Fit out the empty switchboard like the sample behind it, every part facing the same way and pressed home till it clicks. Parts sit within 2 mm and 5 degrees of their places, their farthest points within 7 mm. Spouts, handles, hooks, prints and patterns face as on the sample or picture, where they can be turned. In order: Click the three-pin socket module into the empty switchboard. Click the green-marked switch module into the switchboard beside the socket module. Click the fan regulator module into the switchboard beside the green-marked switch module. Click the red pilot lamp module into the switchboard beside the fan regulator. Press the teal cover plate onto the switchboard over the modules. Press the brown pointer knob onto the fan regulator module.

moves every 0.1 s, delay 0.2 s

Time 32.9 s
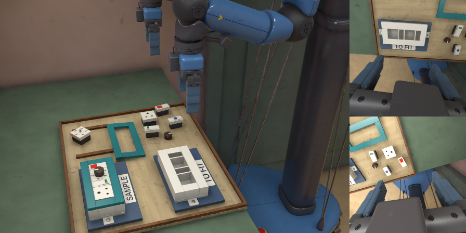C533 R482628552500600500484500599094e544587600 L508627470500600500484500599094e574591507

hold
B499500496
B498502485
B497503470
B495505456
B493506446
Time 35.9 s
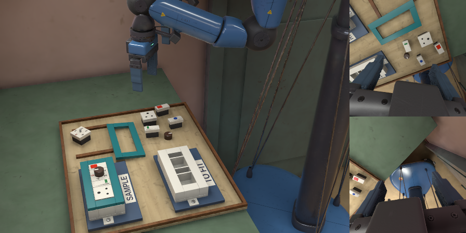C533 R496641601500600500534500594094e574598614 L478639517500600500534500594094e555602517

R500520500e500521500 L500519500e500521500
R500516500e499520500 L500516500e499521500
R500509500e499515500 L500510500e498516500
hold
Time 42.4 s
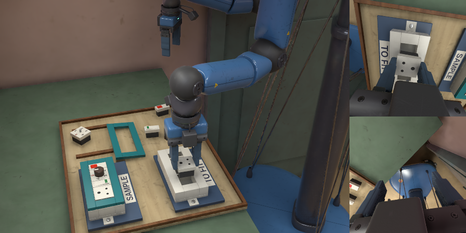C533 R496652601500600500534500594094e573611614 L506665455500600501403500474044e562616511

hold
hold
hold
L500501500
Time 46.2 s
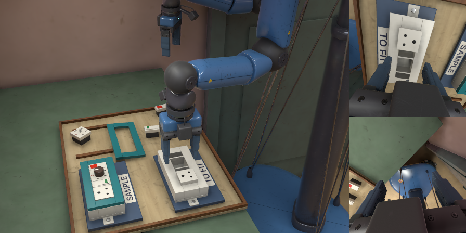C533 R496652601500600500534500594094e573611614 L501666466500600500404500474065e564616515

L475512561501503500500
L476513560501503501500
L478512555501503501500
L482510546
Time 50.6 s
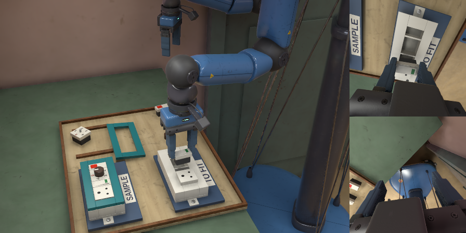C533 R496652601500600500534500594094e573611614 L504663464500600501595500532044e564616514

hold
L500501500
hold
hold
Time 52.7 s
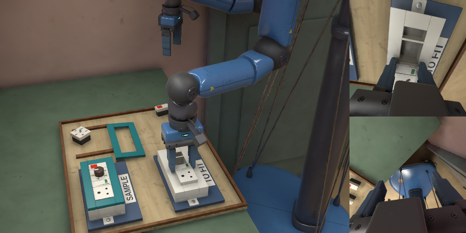C533 R497652602500600500534500594094e573611614 L504673463500600498596500528044e564616515

L500504500
L500502500501500500510
hold
L500501500
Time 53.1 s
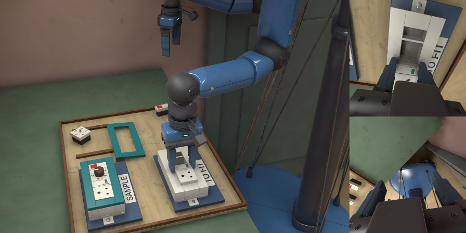C533 R496652601500600500534500594094e573611614 L504673463500600499596500528044e565616515

hold
hold
L500497500
L500492500
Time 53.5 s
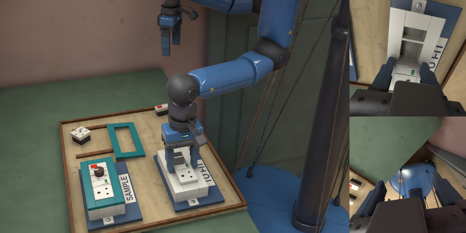C533 R496652601500600500534500594094e573611614 L504673463500600499596500528054e565616515

L499485501
L496481503500499500511
L485485510500496500500
L473491517500494500500
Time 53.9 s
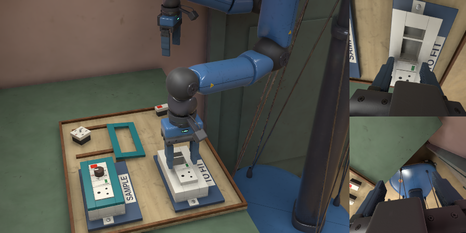C533 R496652601500600500534500594094e573611614 L504670463500600499596500528054e565616515

L461496524500491500500
L453499530501489500500
L449500533501488500500
L447500533500487500500
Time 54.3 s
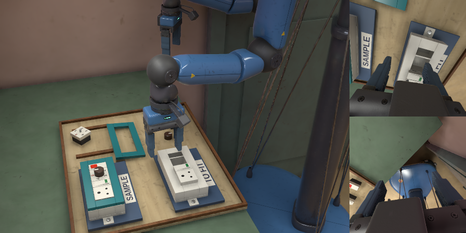C533 R496652601500600500534500594094e573611614 L490665472500600499592500539065e560616513

L447502533500487501500
L447504533501488501500
L447506533501488501500
L447508533501488501500
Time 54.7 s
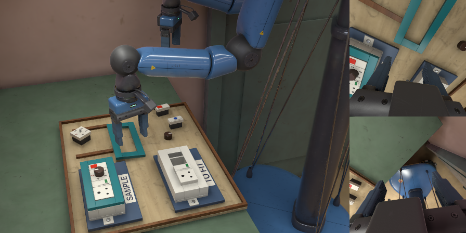C533 R496652601500600500534500594094e573611614 L470666484501600499584500554065e545613510

L447509533501487501500
L448508533500488501500
L453508530500489501500
L461507524500491501500
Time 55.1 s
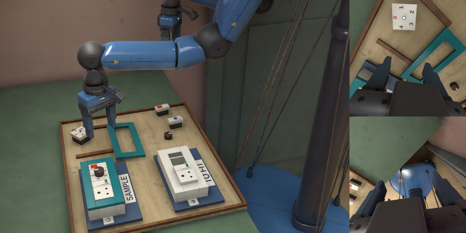C533 R496652601500600500534500594094e573611614 L444669501500600500571500570065e525606511

L475504515501494501500
L487501508501497501500
hold
L499500500
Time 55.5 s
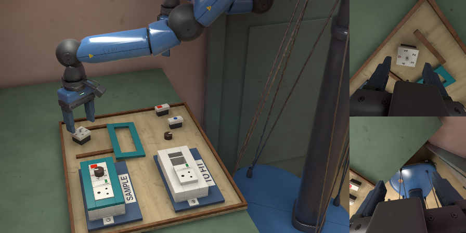C533 R496652601500600500534500594094e573611614 L429672510500600500562500578065e508594514

L500500499500500500500
hold
L500500500
R500503500 L500503500
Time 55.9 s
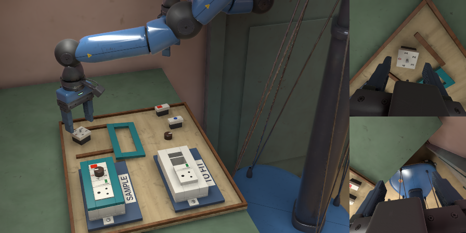C533 R496652601500600500534500594094e573611614 L429672510500600500562500578065e506592514

R501506500e500506500 L501506500e500506500
R501506500e500508500 L500505500e501509500
L500502500
hold
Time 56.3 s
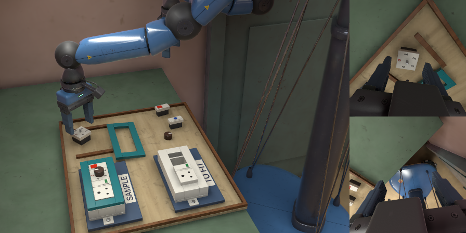C533 R496654601500600500534500594094e573612614 L429674510500600500562500578065e506593514

hold
hold
L500507500
L500513500500499500500
L500512500
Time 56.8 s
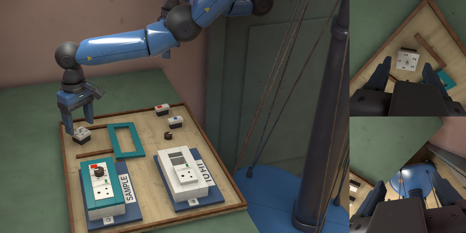C533 R496654601500600500534500594094e573613614 L429674510500600500562500578065e506594514

L501508500500500500460
L501504500500500500460
L500500500500500500460
hold
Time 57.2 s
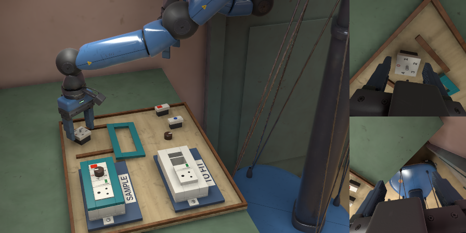C533 R496654601500600500534500594094e573613614 L429679510500600500561500579065e504592514

L500499500500500500460
L500500500500500500490
L500499500500500500490
L500496500500500500490
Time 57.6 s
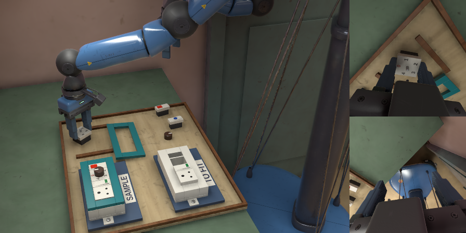C533 R496654601500600500534500594094e573613614 L429679510500600500561500579044e503592514

L501491499
L507480496500502500500
L514469492500504500500
L526466486500506500500
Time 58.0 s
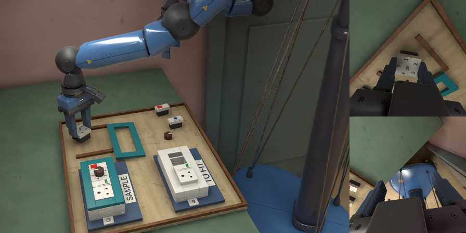C533 R496654601500600500534500594094e573613614 L429677510500600500561500579044e504593514

L537469481500508500500
L546477476500510500500
L552487471500512499500
L555495469500514499500
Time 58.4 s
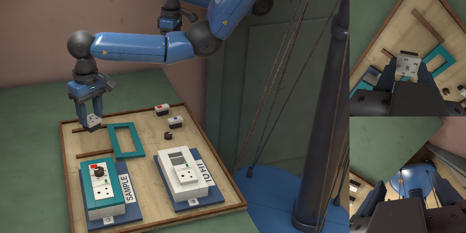C533 R496654601500600500534500594094e573613614 L441662503499600500570501572044e519604512

L556499469499514499500
L557500469499514499500
L557500469500514499500
L557501469500513499500
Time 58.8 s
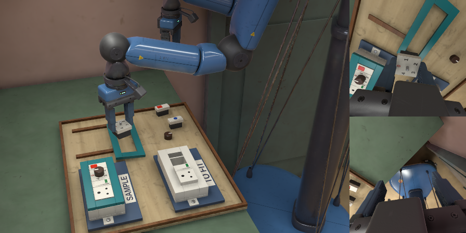C533 R496654601500600500534500594094e573613614 L465660490499600500583501556044e539613510

L557501469500513500500
L553501471499513500500
L547502474499512499500
L534507481500508499500
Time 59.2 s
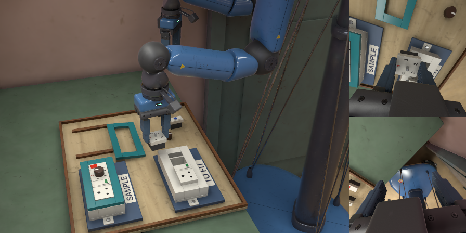C533 R496654601500600500534500594094e573613614 L490660477499600501592501539044e558618512

L519514489500504499500
L508516495499502499500
L502512498
L500506500
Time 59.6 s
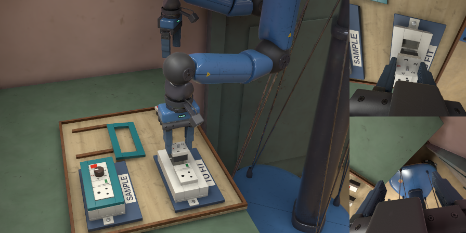C533 R496654601500600500534500594094e573613614 L502664470500600501596500529044e566618516

hold
L501500500
hold
hold
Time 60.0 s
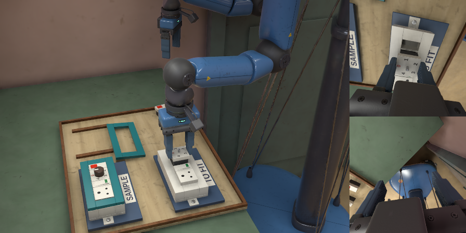C533 R496654601500600500534500594094e573613614 L502667470500600500596500529044e566618516

L500501500
L500502500
L500504500
L500506500
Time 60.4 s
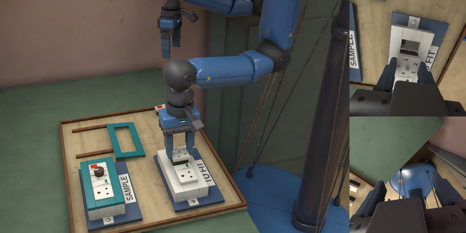C533 R496654601500600500534500594094e573613614 L502667470500600500596500529044e566618516

L500508500
L500508500
L500508501
L500508500
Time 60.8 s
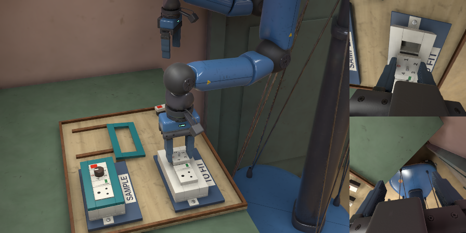C533 R496654601500600500534500594094e573613614 L502670470500600500596500529044e567618516

L500508500
L501509500
L501513500
L501517500
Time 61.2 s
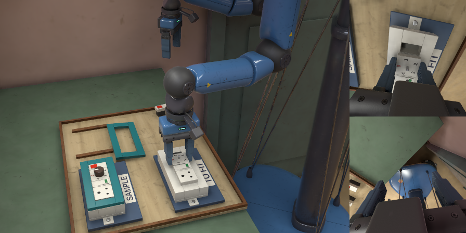C533 R496654601500600500534500594094e573613614 L502672470500600500596500529044e567618517

L501518500
hold
hold
L501512500
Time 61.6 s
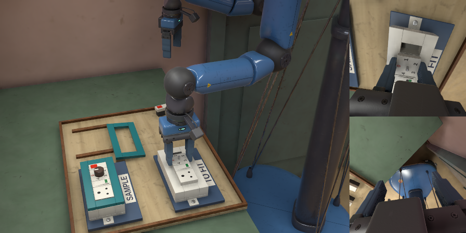C533 R497654601500600500534500594094e573613614 L502673470500600500596500529044e566618516

L501507500
L501504500
L501502500500500500510
L500501500
hold
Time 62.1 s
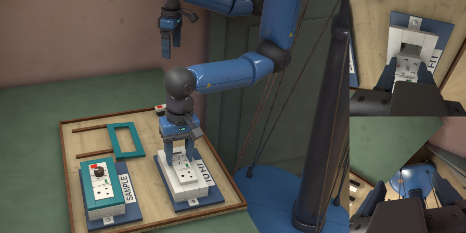C533 R496654601500600500534500594094e573613614 L502673470500600500596500529044e567618517

hold
hold
L500500500
hold
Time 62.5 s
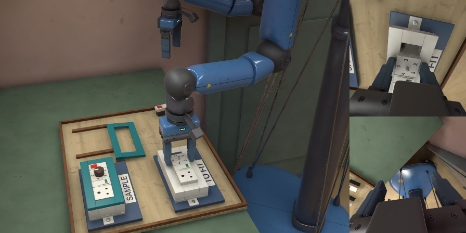C533 R496654601500600500534500594094e573613614 L502673470500600500596500529054e567618517

L501496500
L500491501
L500485504
L498482510500500500511
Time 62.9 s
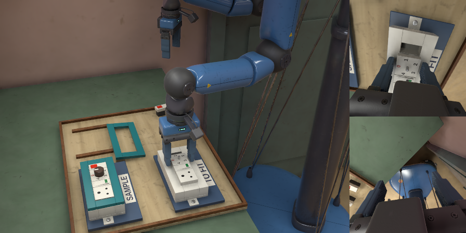C533 R496654601500600500534500594094e573613614 L502672470500600500596500529054e567618517

L496486524500499499500
L493493539501497499500
L491498551501496500500
L491501559500496501500
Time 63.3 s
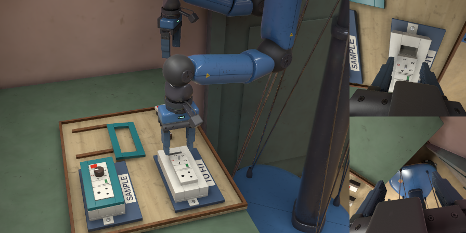C533 R496654601500600500534500594094e573613614 L501666475500600500596500529054e568618518

L490504562500496501500
L489507562501496500500
L489509562501496500500
L489510562501496500500
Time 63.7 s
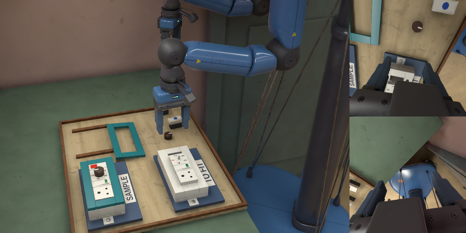C533 R496654601500600500534500594094e573613614 L497666500500600499594501535065e574618519

L489511562501496500500
L489511561501496501500
L490510555501496501500
L492508546501497500500
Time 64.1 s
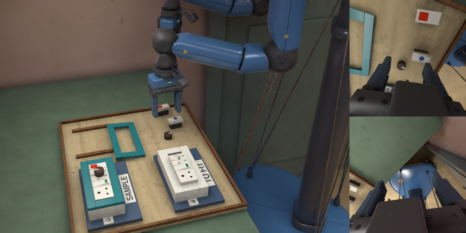C533 R496654601500600500534500594094e573613614 L492670527500600499591500540065e571618517

L494505530501498500500
L497503515
L499501506
hold
